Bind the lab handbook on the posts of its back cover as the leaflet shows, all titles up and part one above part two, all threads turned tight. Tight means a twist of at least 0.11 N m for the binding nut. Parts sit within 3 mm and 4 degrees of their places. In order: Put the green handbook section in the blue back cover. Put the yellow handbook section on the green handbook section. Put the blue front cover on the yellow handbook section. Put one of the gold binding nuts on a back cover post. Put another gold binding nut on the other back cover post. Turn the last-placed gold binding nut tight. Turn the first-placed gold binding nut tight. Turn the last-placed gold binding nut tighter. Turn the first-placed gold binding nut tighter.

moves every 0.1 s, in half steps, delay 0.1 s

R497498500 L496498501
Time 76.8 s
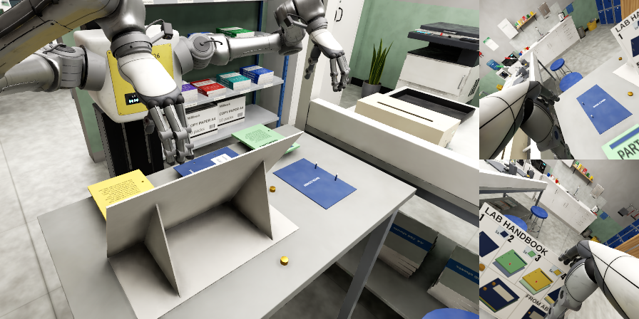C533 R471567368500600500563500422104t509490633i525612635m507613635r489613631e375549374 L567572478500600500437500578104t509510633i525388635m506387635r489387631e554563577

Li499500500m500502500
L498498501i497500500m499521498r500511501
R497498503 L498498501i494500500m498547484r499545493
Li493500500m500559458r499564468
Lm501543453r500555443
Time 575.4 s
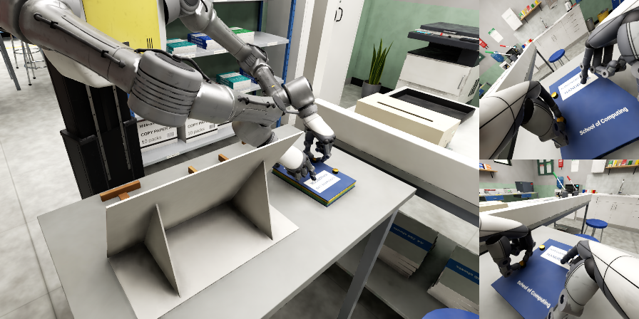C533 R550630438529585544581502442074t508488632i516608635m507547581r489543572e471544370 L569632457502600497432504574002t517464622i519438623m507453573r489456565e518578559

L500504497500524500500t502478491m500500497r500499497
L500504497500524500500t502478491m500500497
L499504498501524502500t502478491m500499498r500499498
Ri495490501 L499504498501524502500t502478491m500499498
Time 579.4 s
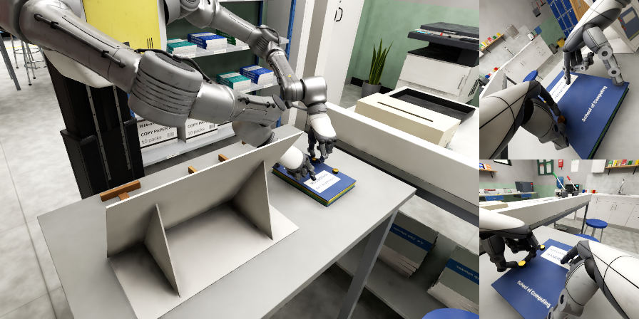C533 R550630438529585544581502442074t508488632i516608635m507547581r489543572e471544370 L570632457501600497469503595009t517468622i518432623m507452568r489454561e528563561

Lm500500507r500502507
Lm500500506
Lm500501505r500500503
hold
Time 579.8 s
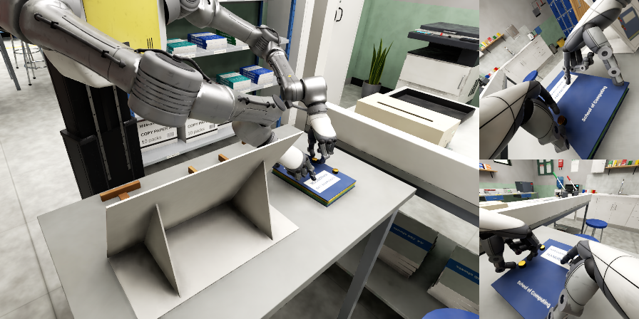C533 R550630438529585544581502442074t508488632i516608635m507547581r489543572e471544370 L570632457501600497469503595013t516470622i518429623m507452578r489457570e528563561

hold
Lr500500501
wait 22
L499488498501500502500
L497476497504500502500
L499468496
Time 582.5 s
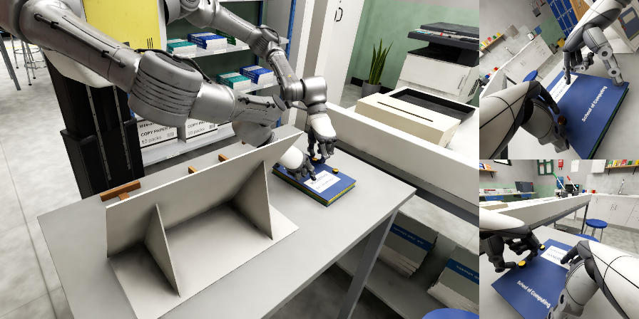C533 R550630438529585544581502442074t508488632i516608635m507547581r489543572e471544370 L570630457501600497469503595013t516470622i518429623m507453579r489457571e529561561

L499470496504500502500
L499480498
hold
L499498498
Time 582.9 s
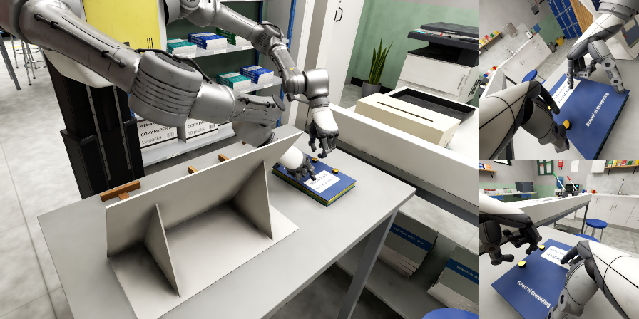C533 R550630438529585544581502442074t508488632i516608635m507547581r489543572e471544370 L569626456500600500469500595013t516470622i518429623m507453579r489457571e530559561

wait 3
Lt500501502i500498503
Lt498509509i498487510
Lt495524513i498472513
Lt494533509i499465507
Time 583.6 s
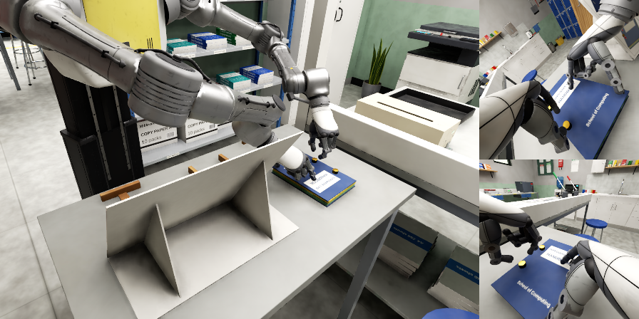C533 R550630438529585544581502442074t508488632i516608635m507547581r489543572e471544370 L569625456500600500469500595029t514479631i516414634m507453580r489457571e530559561

Lt495530503i501477502
Li501487498
hold
Lt500504499
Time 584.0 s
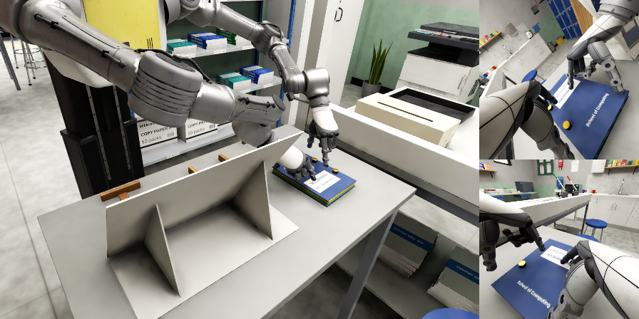C533 R550630438529585544581502442074t508488632i516608635m507547581r489543572e471544370 L569625456500600500469500595071t509508634i516389635m507453580r489457571e530559561

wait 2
L500500500500496500500t500498501i500505501
L500498500500490500500t501494501i500508501
L499498498502488499500t502491501i500511501
L499500498502488499500t502490500i500510500
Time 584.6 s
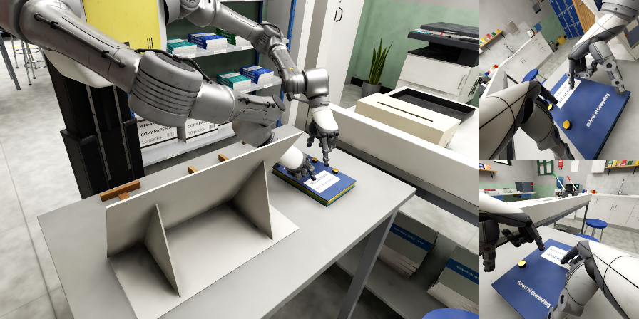C533 R550630438530585544581502442074t508488632i516608635m507547581r489543572e471544370 L569625456500600499466500594069t509508633i516393635m507453580r489457571e530560561

L499502498500488500500t501493500i500510500
L500500500500488500500i500510500
L500500500500488500500t501498499i500511500
L499500498500488500500t501495500i500511500
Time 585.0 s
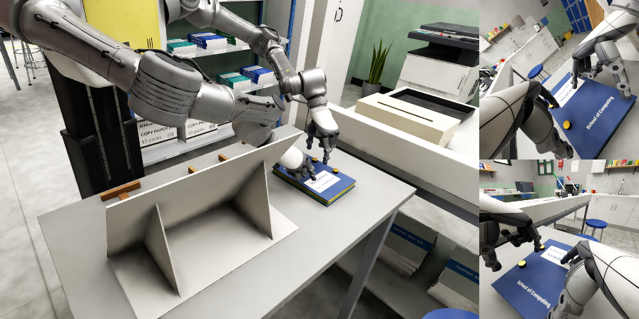C533 R550630438529585544581502442074t508488632i516608635m507547581r489543572e471544370 L569625456500600500458500591052t511498634i517406636m507453580r489457571e528563561

L499500498500488500500t502491500i500511500
L499498498500488500500t502490500i500511500
L499500498500488500500t502490500i500511500
L500500500502488499500t502490500i500506500
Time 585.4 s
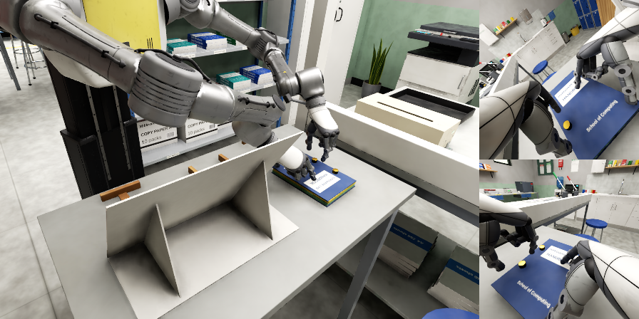C533 R550630438530585544581502442074t508488632i516608635m507547581r489543572e471544370 L569625456500600499449500586035t512489634i517422636m507453580r489457571e526566561

L500500500502488499500t502491500i500504500
L499500498500488500500t501492500
L499500498500488500500t501491500
L499500498500488500500t500499500i500504499
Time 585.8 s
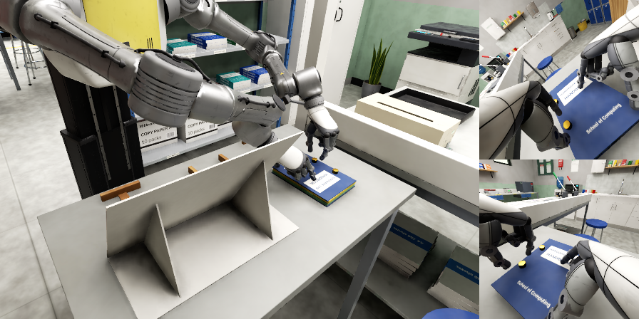C533 R550630438530585544581502442074t508488632i516608635m507547581r489543572e471544370 L569625456500600500442500581022t514478634i517427636m507453580r489457571e525569560

L499500498500488500500t500489498i501513497m500500499r500499498
L499500498500488500500t500499500i499500500m499500501r500499500
L499500498502488499500t500498500i499498500
L499500498500488500500t500500501i499493501r500500501
